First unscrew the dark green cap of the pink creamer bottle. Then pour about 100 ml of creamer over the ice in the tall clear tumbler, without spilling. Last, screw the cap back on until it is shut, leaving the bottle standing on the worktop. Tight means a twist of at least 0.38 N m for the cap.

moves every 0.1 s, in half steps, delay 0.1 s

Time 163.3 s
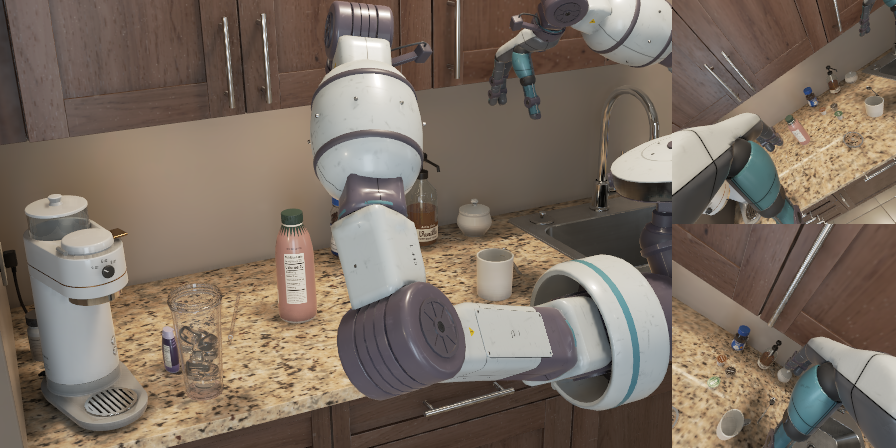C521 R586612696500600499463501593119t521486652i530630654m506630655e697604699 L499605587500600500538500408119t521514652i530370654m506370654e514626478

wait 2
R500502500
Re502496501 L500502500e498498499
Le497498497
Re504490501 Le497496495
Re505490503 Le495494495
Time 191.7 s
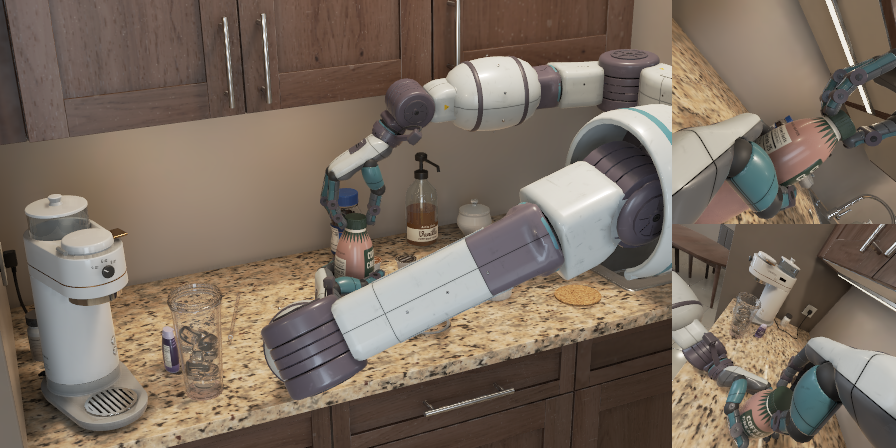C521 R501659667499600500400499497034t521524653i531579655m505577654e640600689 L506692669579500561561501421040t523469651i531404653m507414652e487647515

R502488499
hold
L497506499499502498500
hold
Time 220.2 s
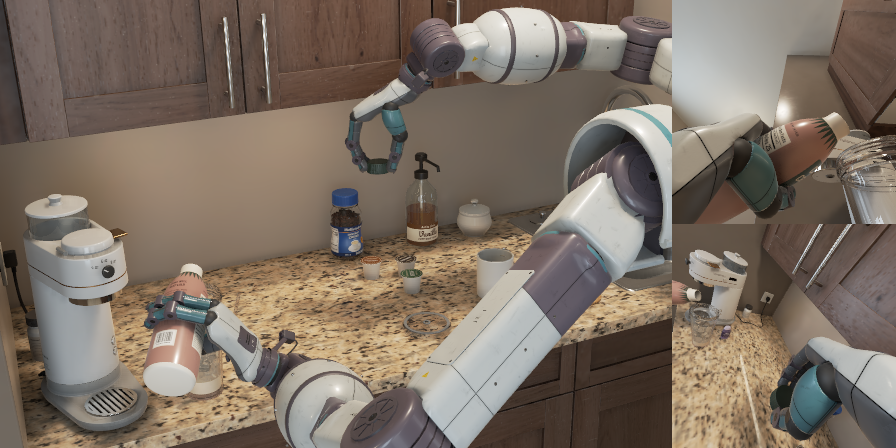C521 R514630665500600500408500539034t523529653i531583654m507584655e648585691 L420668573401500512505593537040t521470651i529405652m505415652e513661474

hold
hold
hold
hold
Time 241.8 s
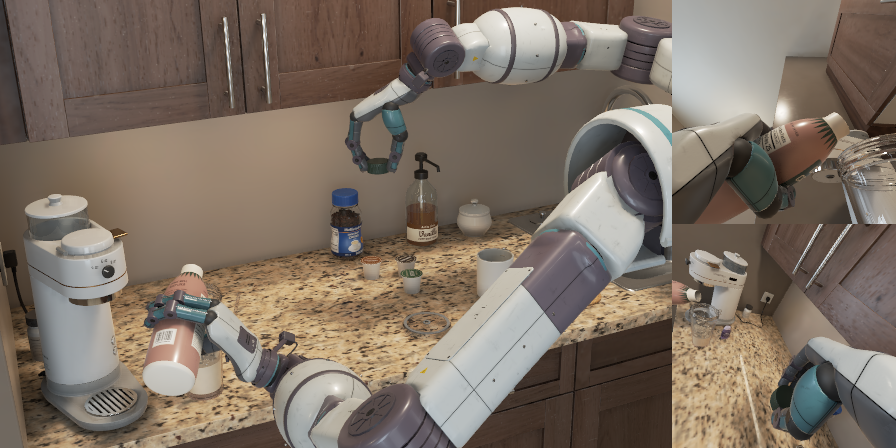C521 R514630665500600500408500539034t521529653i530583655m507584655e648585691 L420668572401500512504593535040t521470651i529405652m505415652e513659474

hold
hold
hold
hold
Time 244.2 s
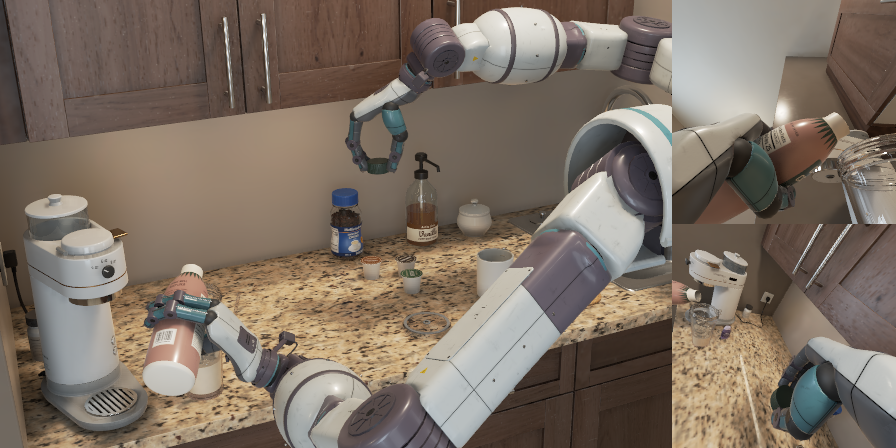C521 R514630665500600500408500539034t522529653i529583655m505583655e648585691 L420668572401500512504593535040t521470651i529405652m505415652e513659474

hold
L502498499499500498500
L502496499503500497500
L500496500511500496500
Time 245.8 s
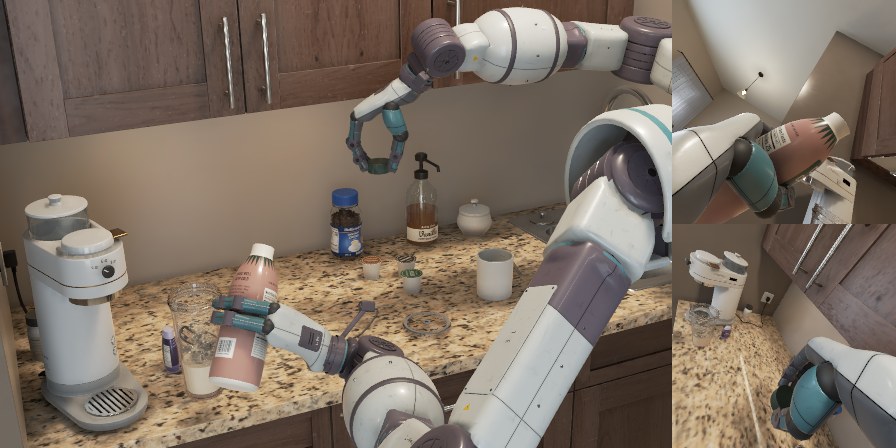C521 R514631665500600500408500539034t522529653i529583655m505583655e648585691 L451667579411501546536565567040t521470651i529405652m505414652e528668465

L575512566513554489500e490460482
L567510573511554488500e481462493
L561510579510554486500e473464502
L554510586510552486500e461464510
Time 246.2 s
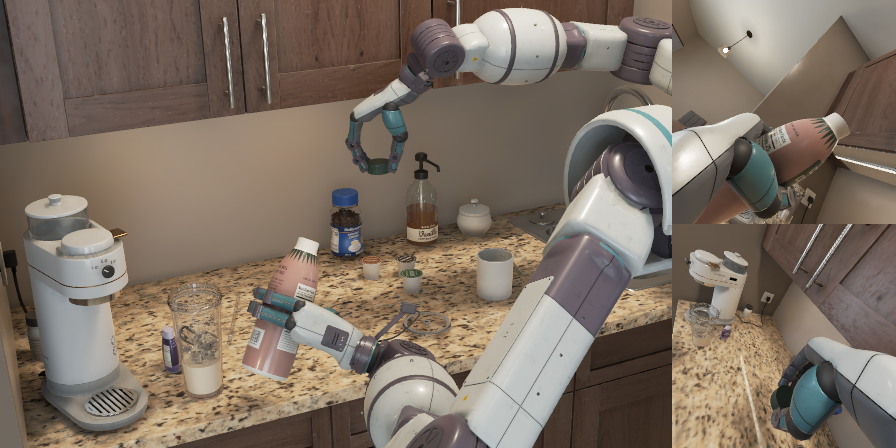C521 R514630665500600500408500539034t522529653i529583655m505583655e648586691 L467670594434500575563554556040t520470651i529405652m505414652e528662460

L552512591510554484500e452462519
L547512596507554481500e448464527
L544514599504554480500e442464537
L543514604504552480500e438470549
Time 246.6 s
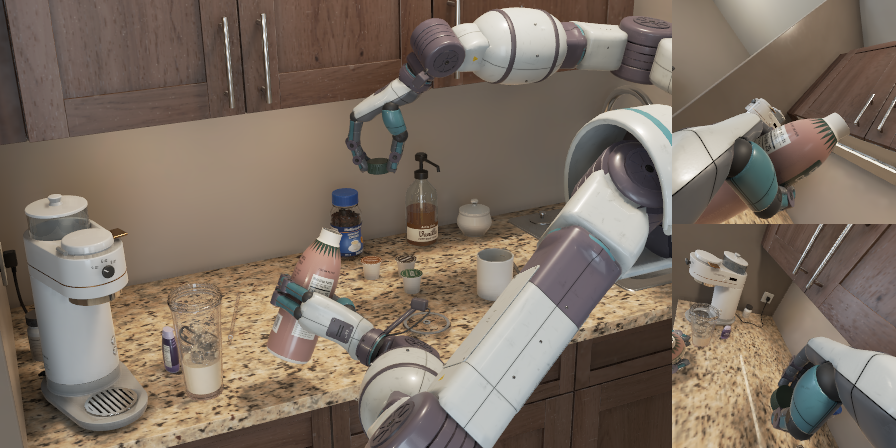C521 R514631665500600500408500539034t522529653i529583655m505583655e648585691 L478673613464500593585541533040t520470651i529405652m505414652e520657464

L540514607502550479500e435472560
L541518609499548477500e438478562
L539518611497546478500e440484569
L538520608495542478500e451498570
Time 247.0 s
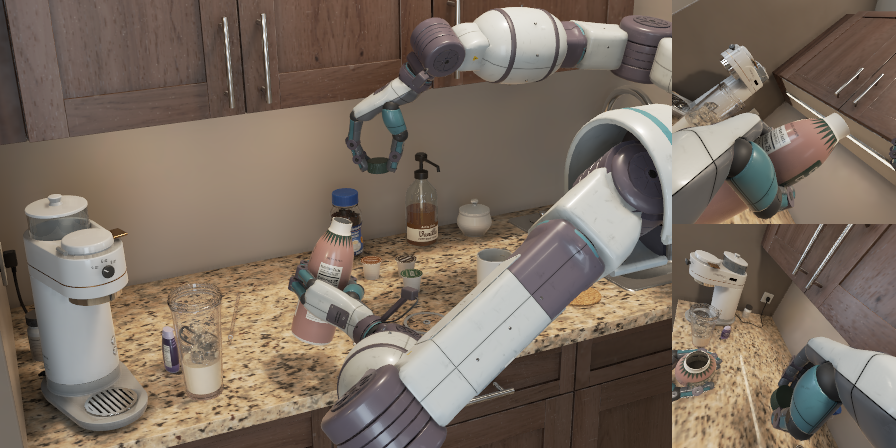C521 R514630665500600501408500539034t522529653i529583655m505583655e648585691 L488676635497499600597526503040t520470651i529405652m505414652e508653475

L537516604495538478500e461510571
L536516596494534481500e474522565
L535516590493530483500e481528560
L532514580491526486500e484526557
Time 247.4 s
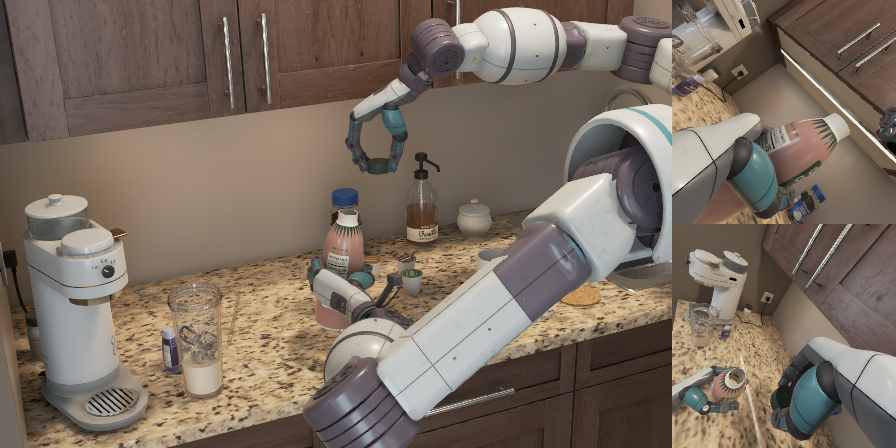C521 R514630665500600500408500539034t522529653i529583655m505583655e648585691 L497680656521498598597511479040t520470651i529405652m505414652e502658489

L526516569491520486500e485520553
R496504499 L521518554493516490500e490516543
R489506499499500498500 L516520539494514494500t507461488m501508498e495514531
R479516498499502496500 L509526520495512497500e503516516
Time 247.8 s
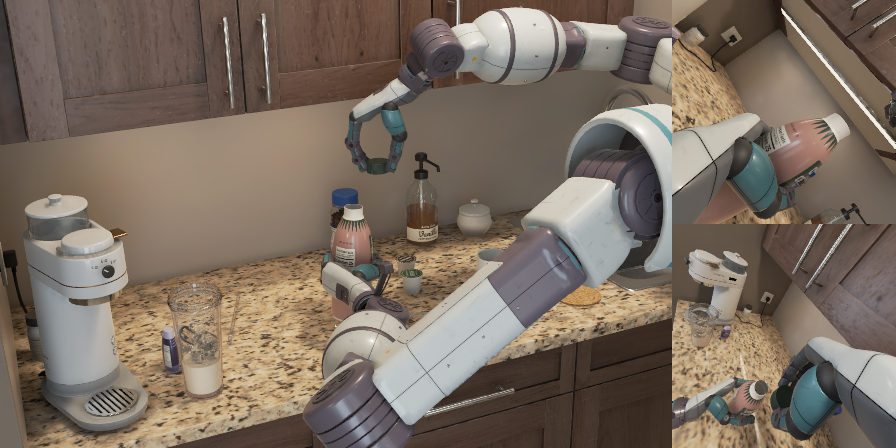C521 R513631665500600500408500539034t522529653i529583655m505583655e648585691 L503684669534499594594501466039t520470651i529405652m505414652e501666499

R468524498500504494500 L503528510496510499500e508518506
R455528497501506491500 L499520503e507512502
R449534497501506489500 L498514501498504501500e504506501
R451542499500504487500 L499514498e503502501
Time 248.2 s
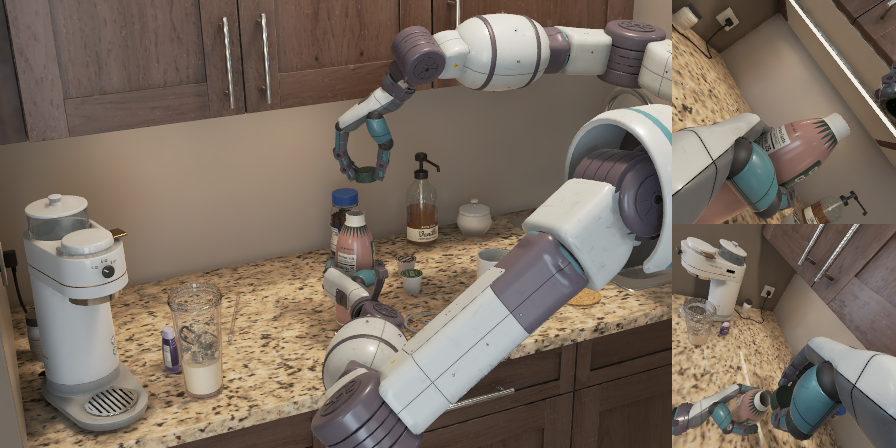C521 R507636665506600500409505542034t522529653i529583655m505583655e640586687 L504688671540499592592499460040t520470651i529405652m506414653e503671501

R460544498501504489500 L497514499e503504501
R473544500 L500512500e503506501
R487546500 L502512499e503506501
R499536503 L503504501499500503500e499500503
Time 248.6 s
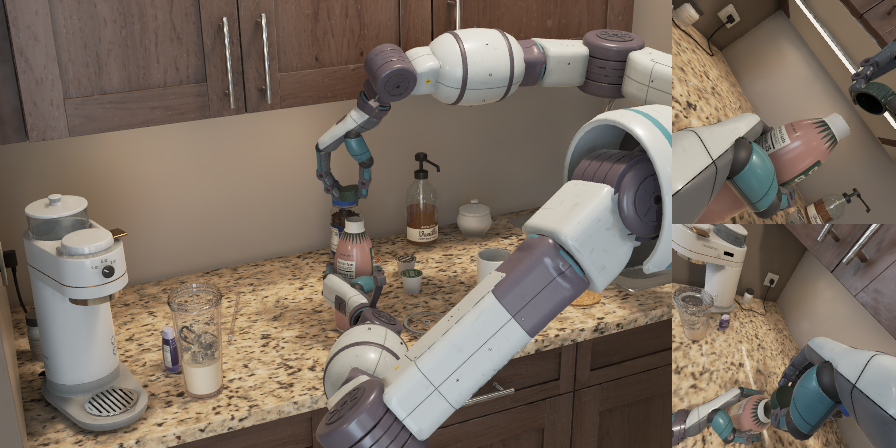C521 R499645665513599499411512544034t522529653i529583655m505583655e629589681 L504692671540499592592499460040t520470651i530405652m506414653e505674501

R502528499 Le498496501
R500522500 L502502499e496494501
R498514501 Le498496501
R500508500 L499502498t507461488e498498501
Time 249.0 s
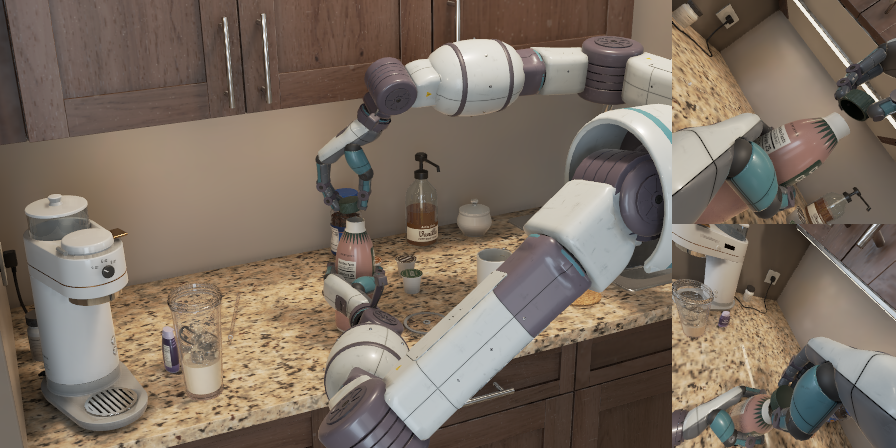C521 R499650665512599500411511544034t522529653i529583655m505583655e629593682 L504692671540500592592499460040t521470651i530405652m506414653e505674501

Le498498501
Le498498501
Le498498501
Le496496501
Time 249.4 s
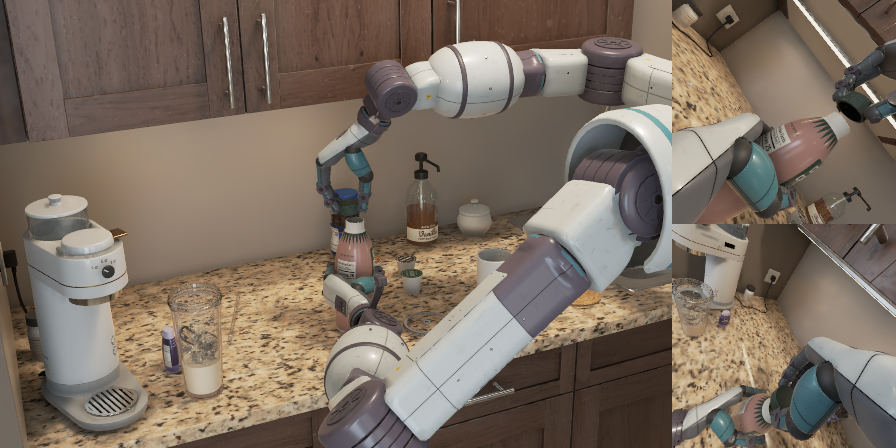C521 R499651665512599500411511544034t522529653i529583655m505583655e629593682 L504692671540500591591500460040t522470651i530405652m506414653e505674501

Le496496501
Rt504542485i500471489 Le496496501
R500500500 L500498500
hold
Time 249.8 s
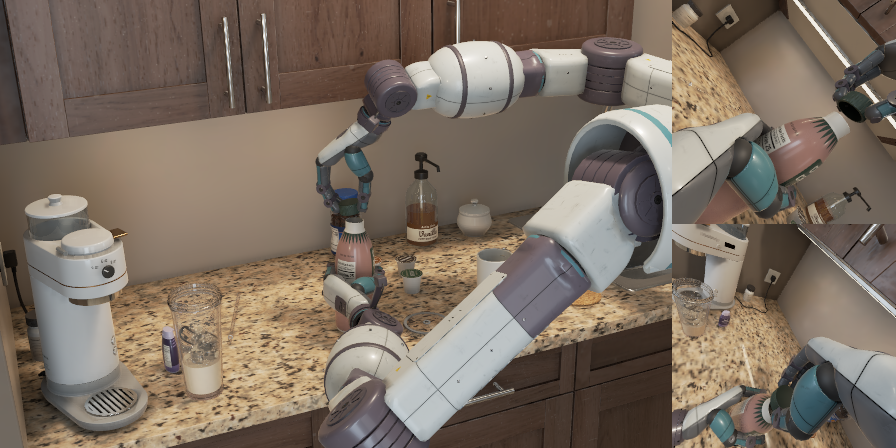C521 R499651665512599500411511544034t521529653i530583655m506583655e629593682 L504692671540500592592500460040t522470651i530405652m506414653e505674501

R500500500
hold
hold
hold
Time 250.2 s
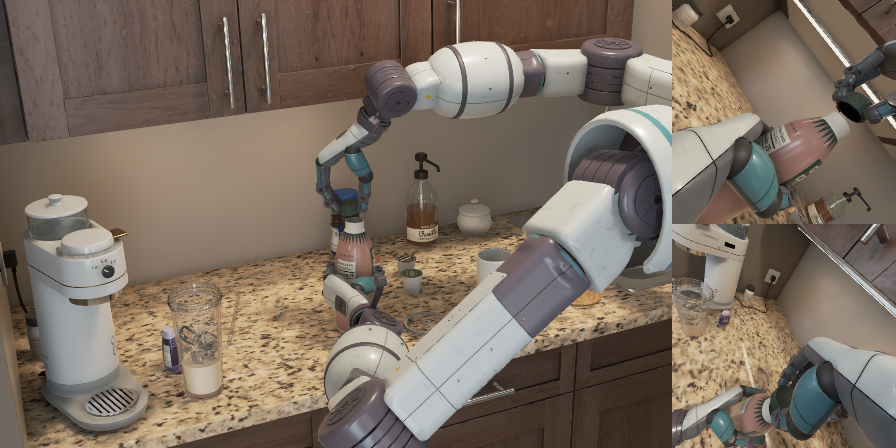C521 R499651665512599500411511544034t521529653i531583655m506584655e629593682 L504692671540500591591499460040t522470651i530405652m506414653e505674501

hold
R503508501
R503514503
R503518501
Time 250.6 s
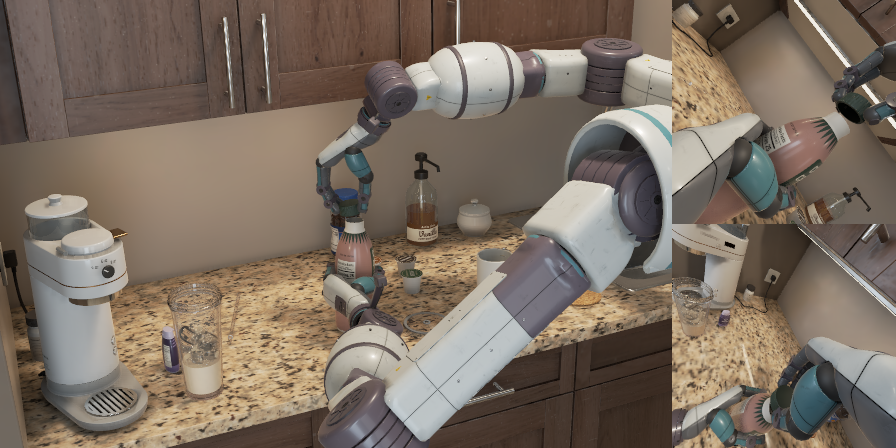C521 R499652665512599500411511544034t521529653i531583655m506584655e629593682 L504692671540500592591499460040t522470651i530405652m506414653e505674501

R501516502
R500514500
R502508499
R504502499 L500500500498500501500
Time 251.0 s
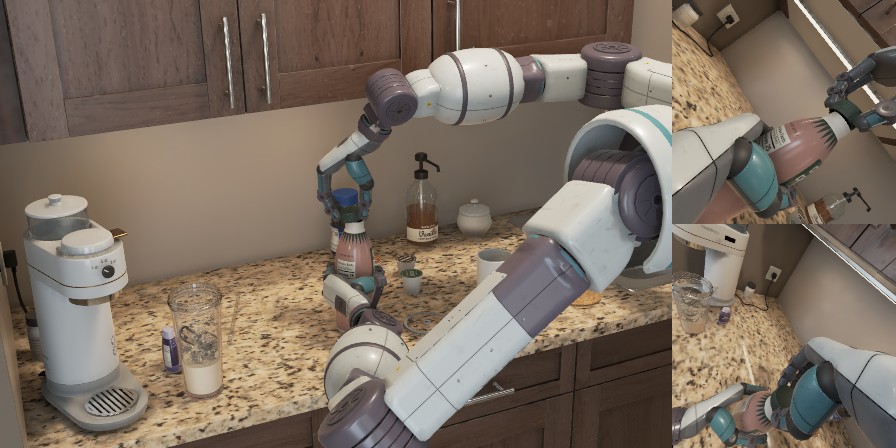C521 R500655665512599500411511544034t521529653i531583655m506584655e629595682 L504692671540500592592499460040t522470651i530405652m506414653e505674501

R506500500
R508500500
R510502499500498500500
R508502500500486506500
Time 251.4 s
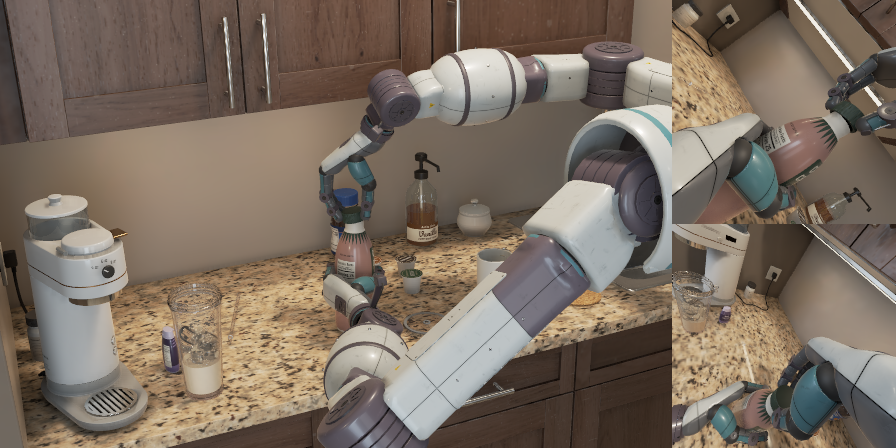C521 R501656665512599500411511543034t521529653i531583655m506584655e630595683 L504692671540500592592499460040t522470651i530405652m506414653e505674501

R506504500498472513500
R506504500497462516500t506542485i498470489
R507506502497458516500
R502508499497456511500
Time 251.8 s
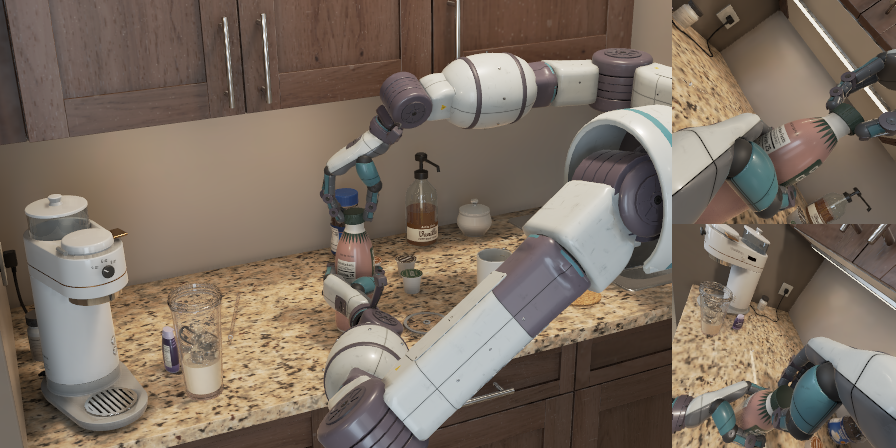C521 R502656665503600501403503525034t521529653i529583655m506583655e636599687 L504692671540500592592499460040t522470651i530405652m506414653e505674501

R497510499497458505500
R496504499498472501500
hold
hold
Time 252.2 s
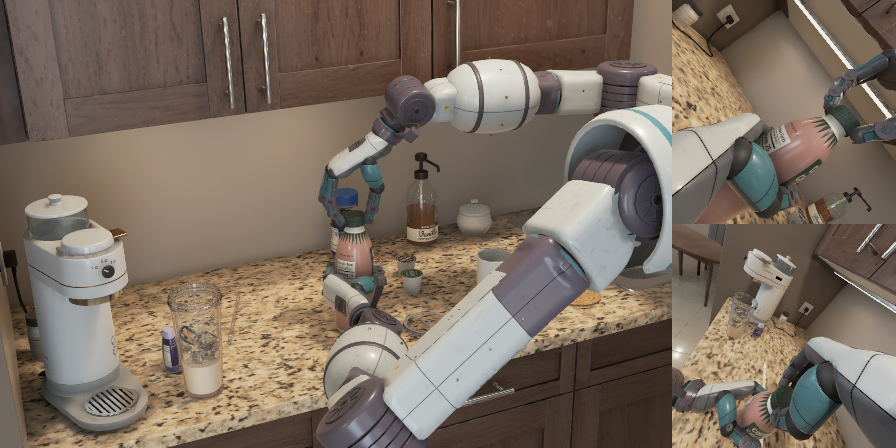C521 R501658665500600500400500501034t522529653i528583655m505583655e639605689 L504692671540500592592499460040t522470651i530405652m506414653e505674501

hold
hold
R500500500
hold
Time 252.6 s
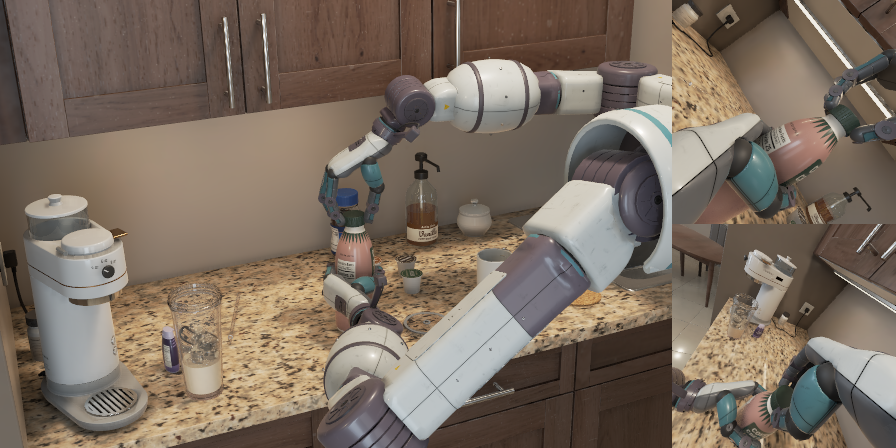C521 R501658665500600500400500501034t522529653i528583655m505583655e639606689 L504692671540500592592499460040t522470651i530405652m506414653e505674501

hold
Rt504542484i501471489
hold
hold
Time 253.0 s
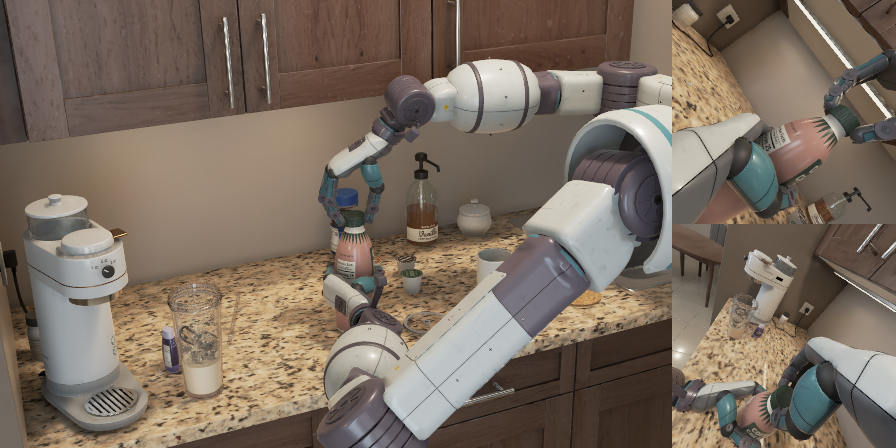C521 R501658665500600500400500501034t522529653i530583655m505583655e639606689 L504692671540500592592499460040t522470651i530405652m506414653e505674501

hold
hold
Lm500509497
hold
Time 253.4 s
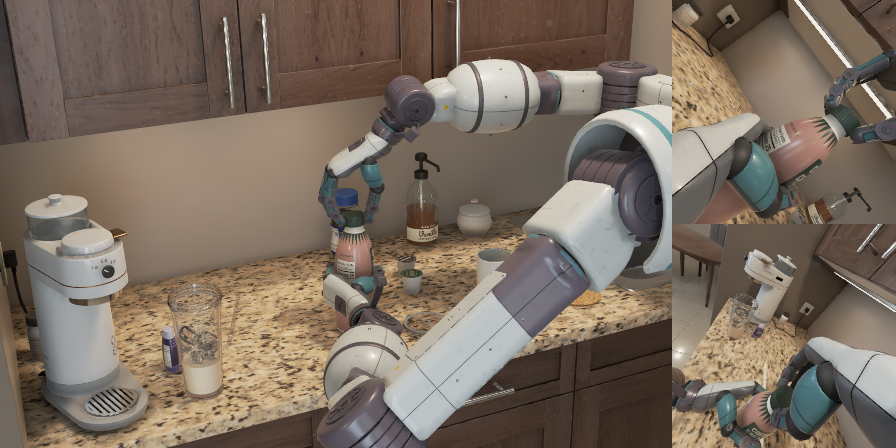C521 R501658665500600500400500501034t522529653i531583655m506583655e639606689 L504692671540500592592499460040t522470651i530405652m506414653e505674501

hold
hold
hold
hold
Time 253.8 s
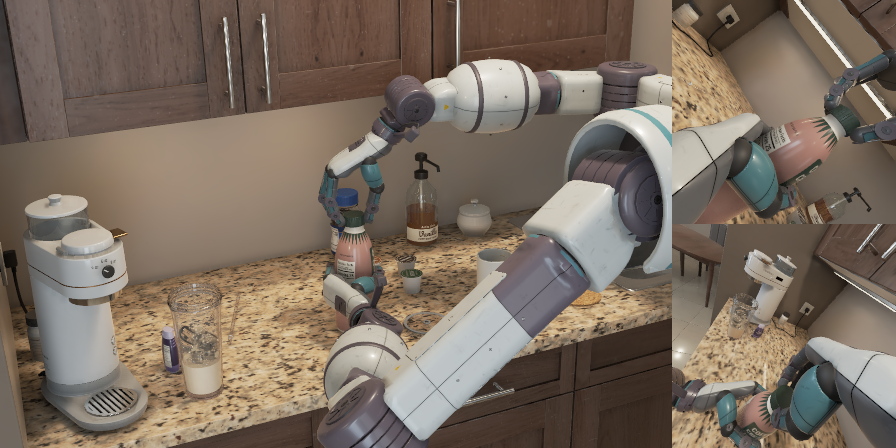C521 R501658665500600500400500501034t522529653i531583655m506583655e639606689 L504692671540500592592499460040t522470651i530405652m506415653e505674501

hold
hold
hold
hold
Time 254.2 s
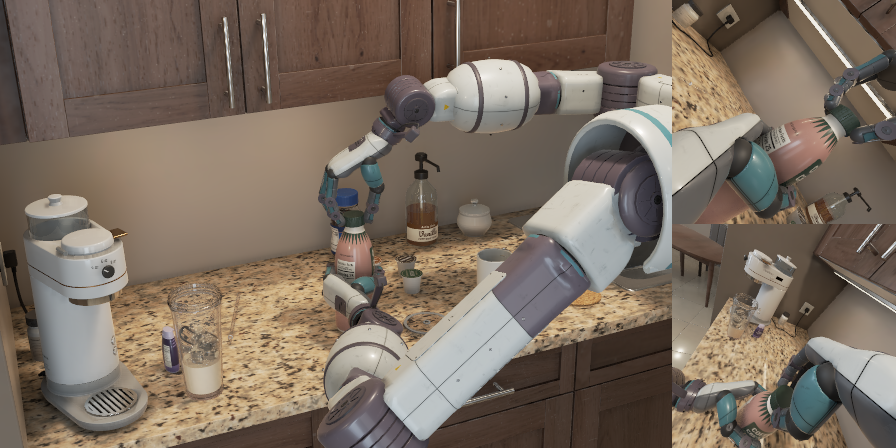C521 R501658665500600500400500501034t522529653i531583655m506583655e639606689 L504692671540500592592499460040t522470651i530405652m506415653e505674501

hold
hold
hold
hold
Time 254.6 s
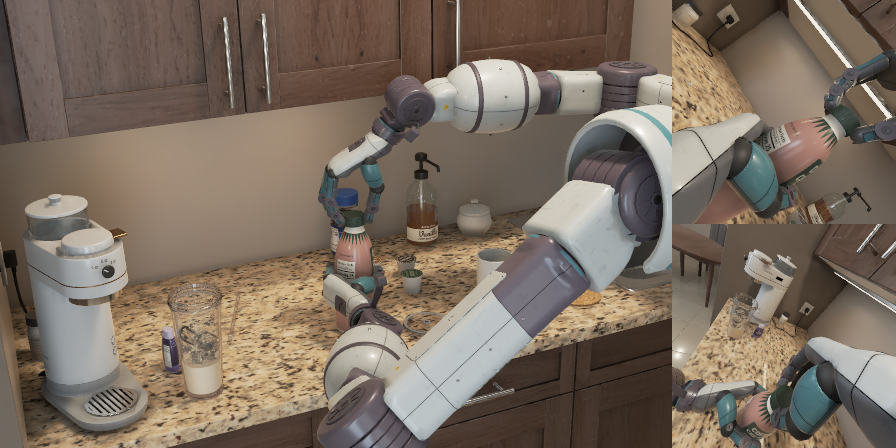C521 R501658665500600500400500501034t522529653i531583655m506583655e639606689 L504692671540500592592499460040t522470651i530405652m506415653e505674501

hold
hold
Ri498470488
hold
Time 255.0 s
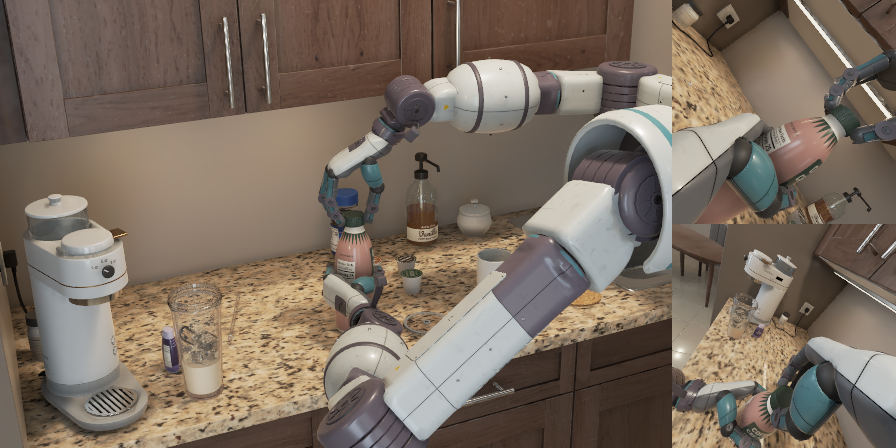C521 R501658665500600500400500501034t522529653i531583655m506583655e639606689 L504692671540500592592499460040t522470651i530405652m506415653e505674501

hold
Ri500471489m502484494
hold
hold
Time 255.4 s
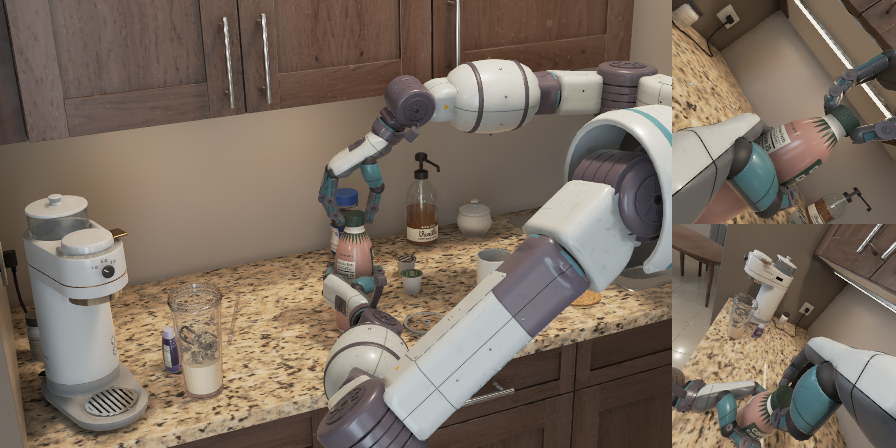C521 R501658665500600500400500501034t522529653i528583654m506583655e639606689 L504692671540500592592499460040t522470651i530405652m506415653e505674501

hold
hold
hold
hold
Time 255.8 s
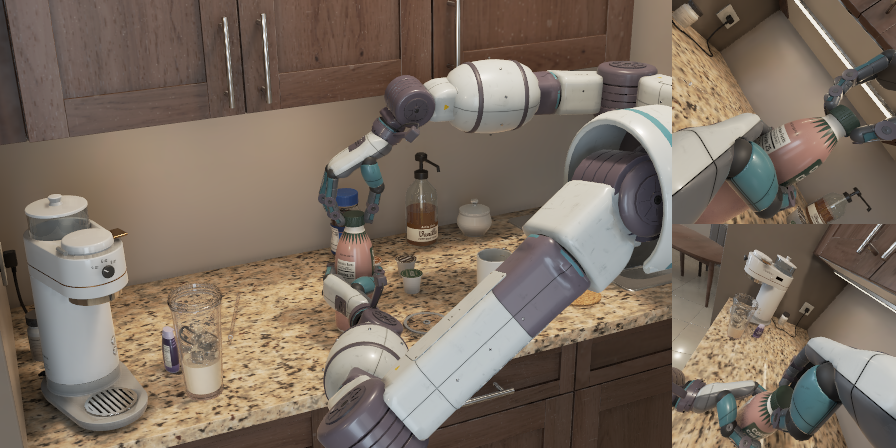C521 R501658665500600500400500501034t522528653i528583654m506583655e639606689 L504692671540500592592499460040t522470651i530405652m506415653e505674501

hold
Lt505461488
R500502500
R500506500
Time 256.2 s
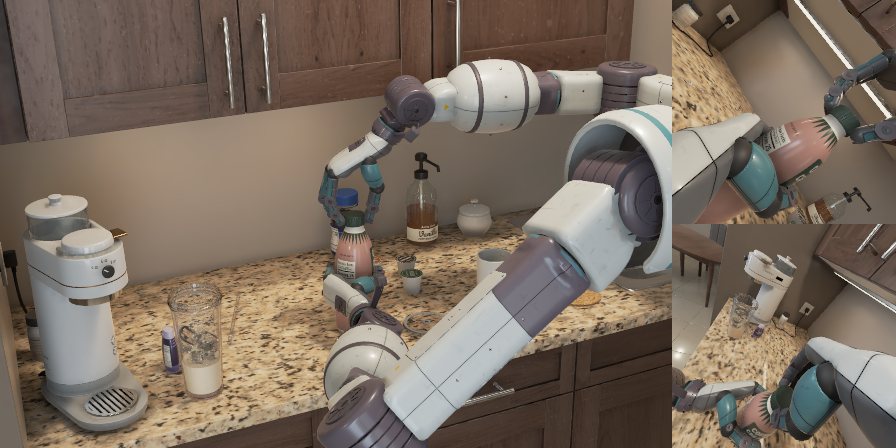C521 R501658665500600500400500501034t522528653i528583654m506583655e639606689 L504692671540500592592499460040t522470651i530405652m506415653e505674501

R497510499
R497512499
R498510501
R500508500
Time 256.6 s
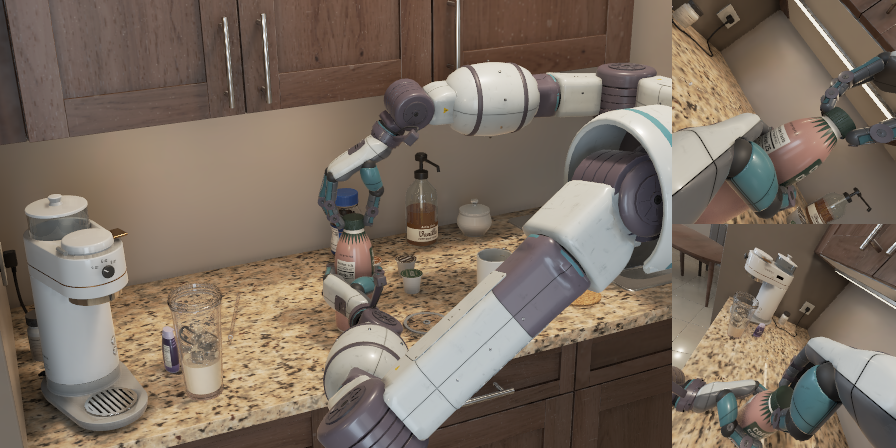C521 R501659665500600500400500501034t522528653i528582654m506583654e639606689 L504692671540500591591499460040t522470651i529405652m506415653e505674501

R502506499502504499500 L502500499501498502500
R502506499501510497500 L502500499499494503500
R501506502499524498500 L500500500498486501500
R499506503499542498500 L496500501498476501500
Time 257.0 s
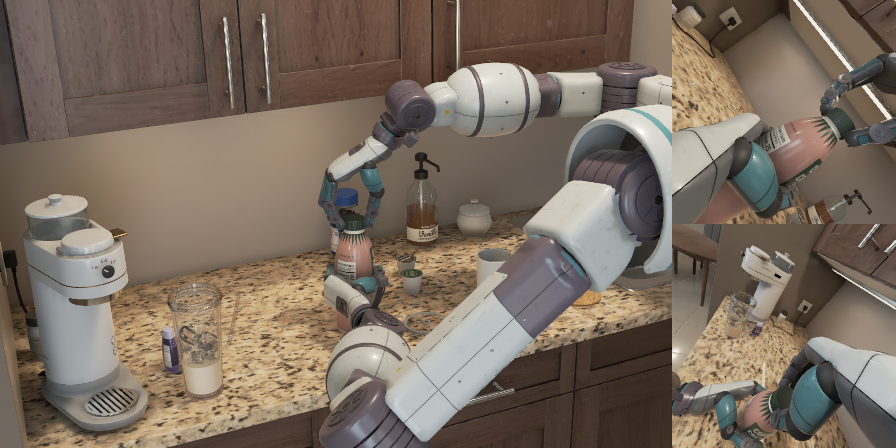C521 R501660665500600500400500506034t522528653i528582654m506583654e639606689 L504692671538500592592499462040t522470651i529405652m506415653e506674501

R499506503500560500500t503544484i501473490m501486495e482498491 L496498501499464503500
R499506503502580499500e467514483 L494498502499452503500
R499506503500594500500 L494500502498446501500
R497506505502600499500 L490500503498442501500
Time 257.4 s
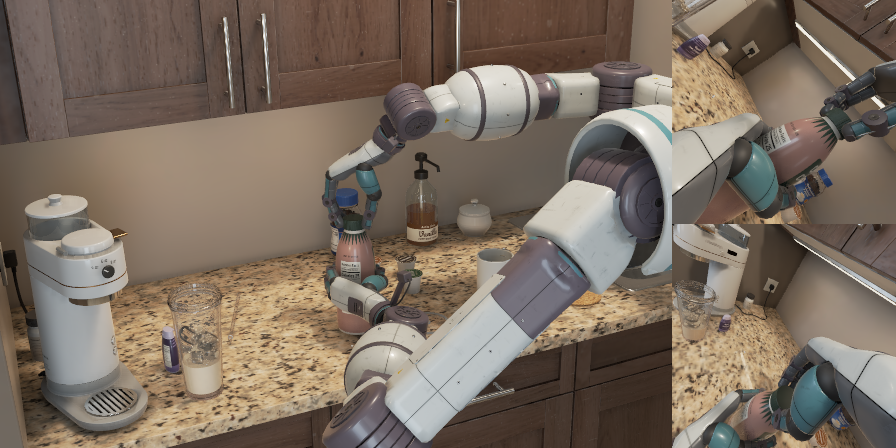C521 R501660665500600499413500549034t520528653i530582654m507583655e636606687 L502692672512500599599499488039t522470651i529405652m506415653e506678505

R498506507502602499500 L490498501498440501500
R497506505502602499500 L490500501500440500500
R499506504504598499500t507543485i499472490m500484494 L492500500500442500500
R501506504503588497500 L494500500500450500500
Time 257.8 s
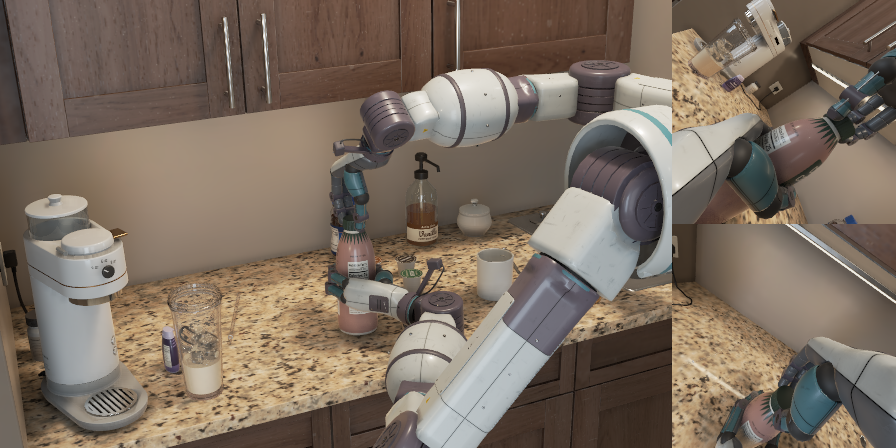C521 R501660666499600498465501594034t519528653i530582654m507584655e623603679 L499692671472501596596500528039t521470651i530405652m506415653e520697516

R501506504503572497500 L496500499499460498500
R501506504504550499500 L496498499499472498500
R501504502504530499500t504527493i500483495m501490497 L496498499500482500500
Rt501505499i500497499m500498499 L497498499500492500500
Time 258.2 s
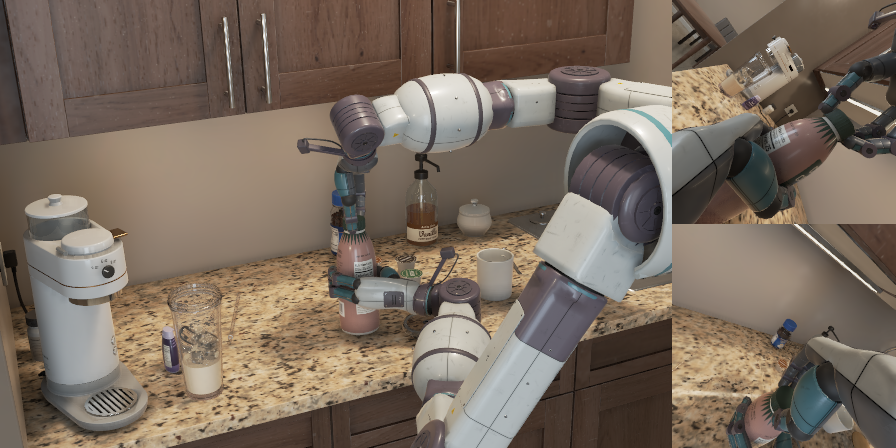C521 R501660666499600499508501600034t520528653i529582654m506583655e611603669 L497692671449501586586500551039t521470651i530405652m506415653e534709530

R501504502t500499500i500501500m500501500
hold
R501504502t500501500i500501500m500501500
Rt500501500i500501500m500502500
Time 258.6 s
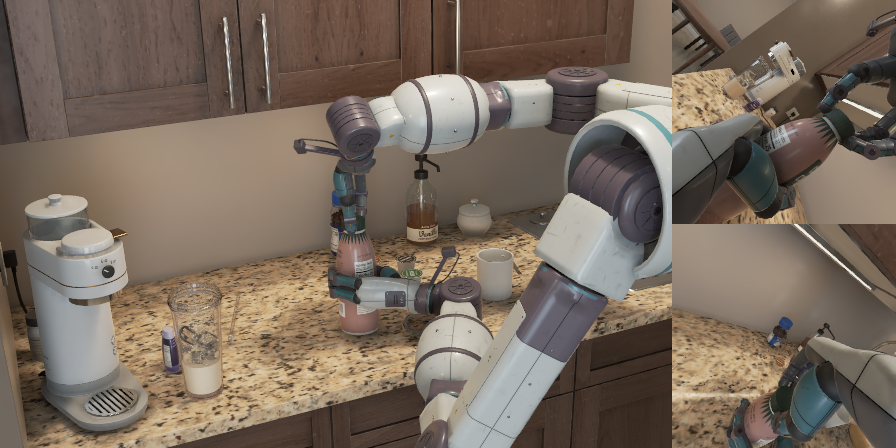C521 R501660666500600499512501599039t520525653i529583655m506584655e609603667 L497692671447500585585500553039t521470651i529405652m506415653e536710532

Rt500498499i500504500m500505500
Rt501496500i500508500m500507500
Rt501494500i500510500m500509500 L500500500
Rt501493500i500510500m500509500
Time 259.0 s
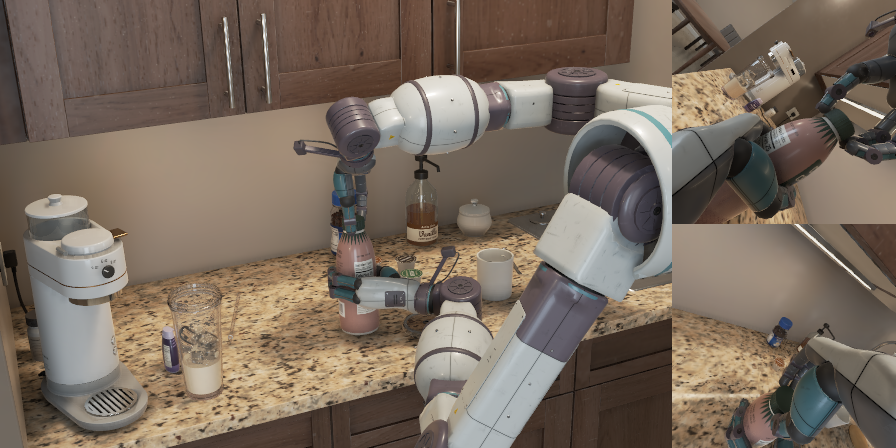C521 R501661666500600500512500599048t520522653i529590655m506590655e609604667 L497692671447500585585500553039t521470651i529405652m506415653e536710532

Rt501496500
Rt501499500
hold
hold
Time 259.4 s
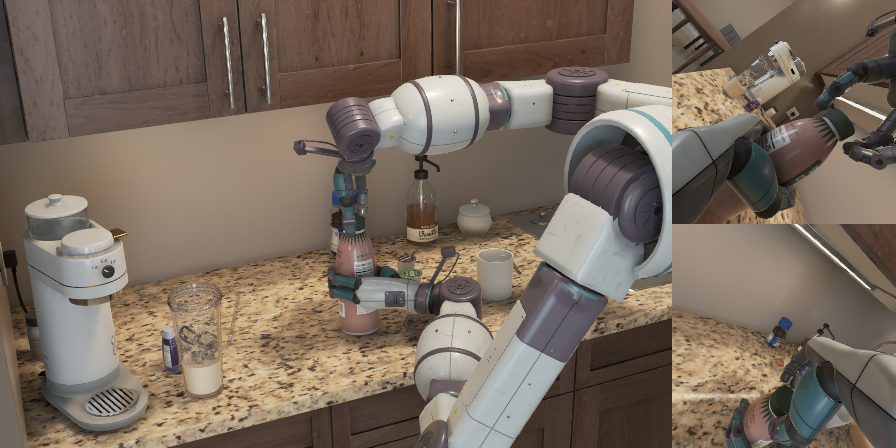C521 R501660666500600500512500599060t521517653i529597655m506598655e609603667 L497692671447500585585500553039t521470651i529405652m506415653e536710531

R500500500500496500500 L500500500500502500500
R500498500500482500500 L500500500500510500500
R500496500500460500500 L503500501500524500500
R499496498500428500500 L504500501498542501500
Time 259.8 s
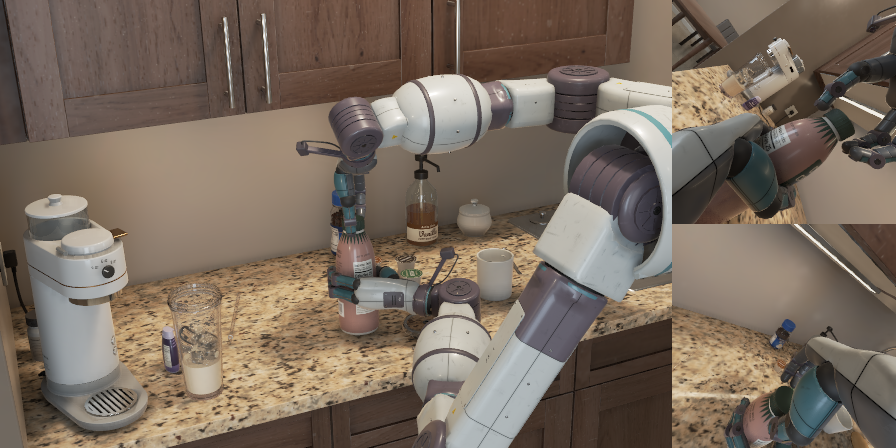C521 R501660666500600500503500600060t521517653i529597655m506598655e610603668 L497692671451500587587500549039t521470651i529405652m506415653e534709530

R501498496500406500500 L506500500498556501500
R501500496498394501500 L508500500498562501500e402396409
R501500497498392501500 L510500499500564500500e405388419
R502500499498394501500 L508500498500564500500e416388432
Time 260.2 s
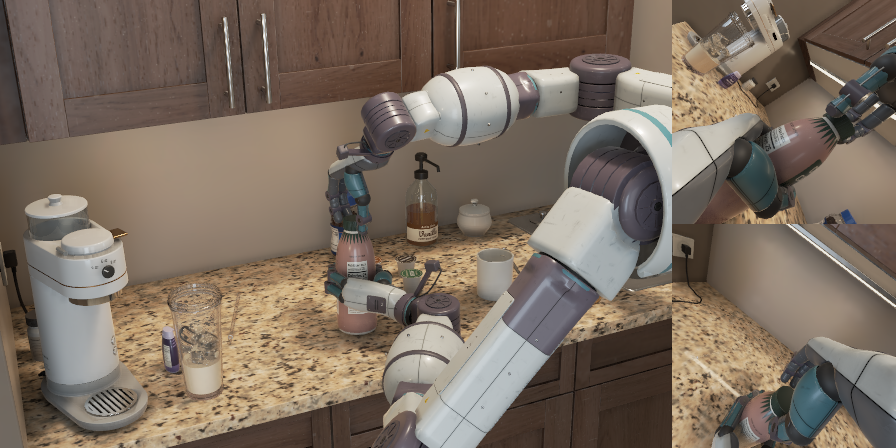C521 R500660665501600501442500582060t521517653i529597655m506598655e623600679 L500692672486500599599500514039t521470651i529405652m506415653e520696515

R504502499496398501500e568518544 L505502496498560501500e431400446
R503500497496406501500e554512531 L505500496498556501500
R502498499496416501500e536488520 L505500496498550501500
R502498499496438501500e520478510 L503500495498538501500
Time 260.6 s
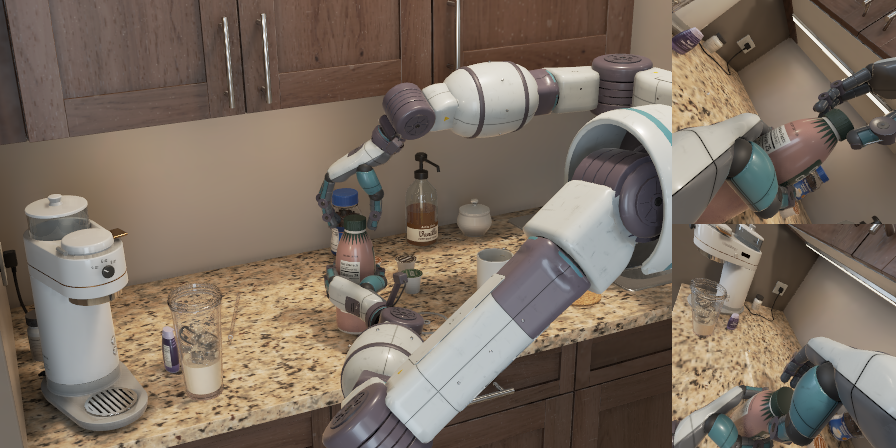C521 R501660665501600502404501526060t521517653i529597655m506598655e636602687 L503692672526499597597500474039t521470651i529405652m506415653e507677504

R500496500497460503500 L501502496498524501500e498490488
R499500498497480503500 L499502496498512501500
Rt500503500i501498500m500498500
R501500502t500506500i501495500m500495500
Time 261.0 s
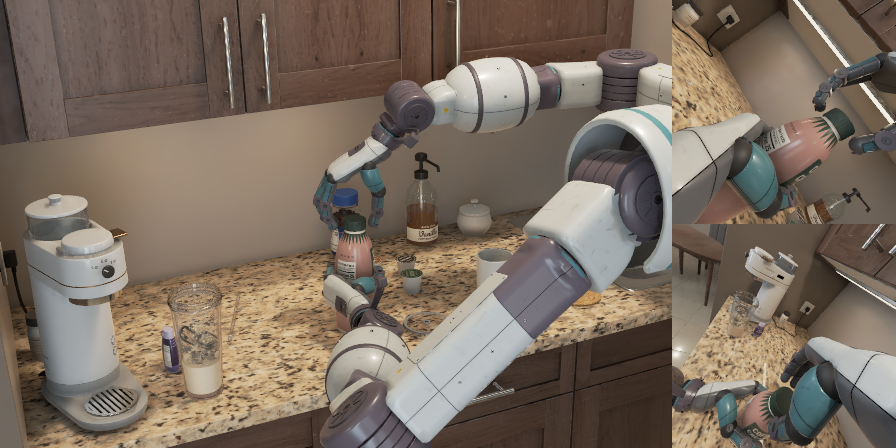C521 R501660665499600501400499501060t521518653i529597655m506598655e639600689 L504692671540499591591500460039t521470651i530405652m506415653e506675501

Rm500495500
Rt500504500i500495500m500495500
Rt500503500i500495500m500495500 Lt505462488i500526496m500509496
Rt500503500i500495500m500495500
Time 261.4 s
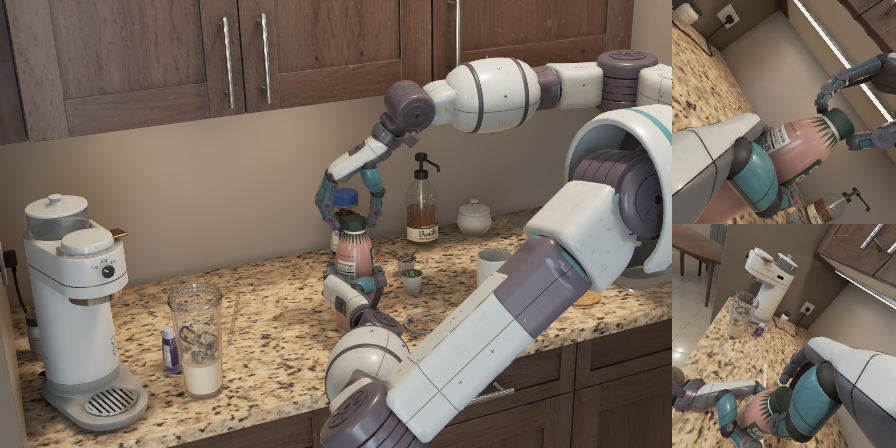C521 R501660665499600500400499501048t522523653i530592655m506592655e639601689 L504692671540499591591500460039t522470651i530405652m506415653e506675501

Rt500498500i500495500m500495500
Rt500498500i500495500m500495500
Ri500495500m500495500
Ri500495500m500495500
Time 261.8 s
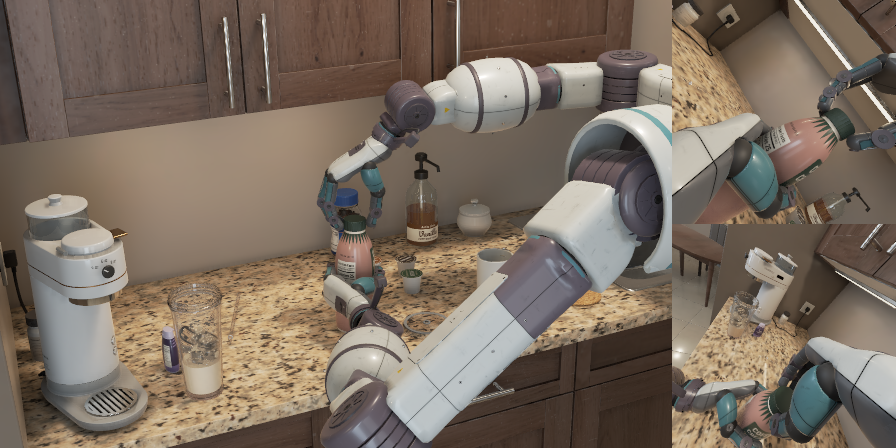C521 R501660665499600500400499501043t521522653i530585655m506585655e639601689 L504692671540499591591499460039t522470651i530405652m506415652e506675501

Ri500495500m500495500
Ri500498500m500495500
Ri500501500m500498500
Rt501519498i499489497m500495498
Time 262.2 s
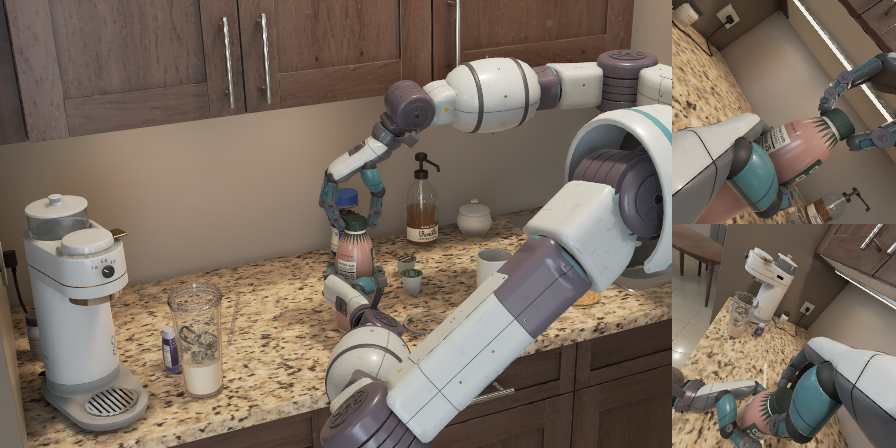C521 R501660665499600500400499501039t521521653i530581655m506580655e639601689 L504692671540499592592500460039t522470651i530405652m506415652e506675501

Rt503534492i499479493m500490495
hold
Rt503532492i500478493m501488496
Rt503534491i500477492m501487495
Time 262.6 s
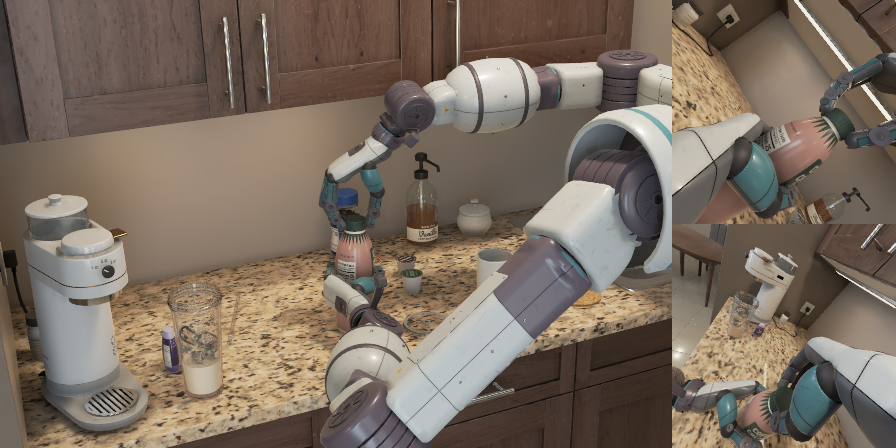C521 R501660665499600500400499501034t522525653i530580654m505580654e639601689 L504692671540499591591499460039t522470651i530405652m506415652e506675501

Rt503536490i499475492m501486495
hold
Rt504541487i498474490m501486494
hold
